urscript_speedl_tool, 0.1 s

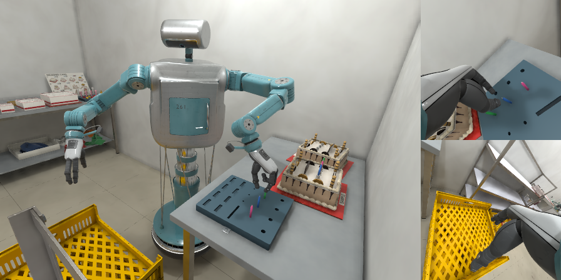R -508 471 726, 0 100 0, 19 0 -98, 96, tips 15 -12 123, 21 106 124, 4 106 125. L 204 421 610, 0 100 0, -82 0 58, 7, tips 15 -31 124, 15 -63 126, 7 -44 74. Base. Camera 506, 2 38 92, 100 -5 0

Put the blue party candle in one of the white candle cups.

speedl(in_tool([0.000, 0.000, 0.000, 0.00, 0.00, 0.00]), a=5) # right
rq_move(0) # right
set_thumb([0.000, 0.000, 0.000]) # right
set_index([0.000, 0.000, 0.000]) # right
set_middle([0.000, 0.000, 0.000]) # right
speedl(in_tool([0.000, 0.000, 0.138, 0.00, 0.00, 0.00]), a=5) # left
rq_move(235) # left
set_thumb([0.000, 0.000, 0.000]) # left
set_index([0.000, 0.000, 0.000]) # left
set_middle([0.000, 0.000, 0.000]) # left
set_base([0.000, 0.000, 0.00])
